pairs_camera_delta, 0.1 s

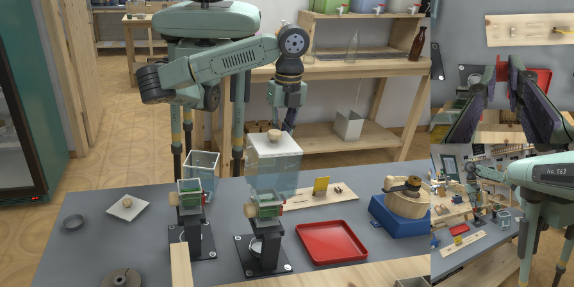R 177 -21 827, 0 87 48, 98 -10 19, 14. Base. Camera 637, 1 -87 -49

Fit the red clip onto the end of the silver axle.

position x=-50 y=+7 z=-24 rotation rx=-0.1 ry=+0.4 rz=+0.4 grip=-6 | base forward=+0 left=+0 turn_left=+0.0
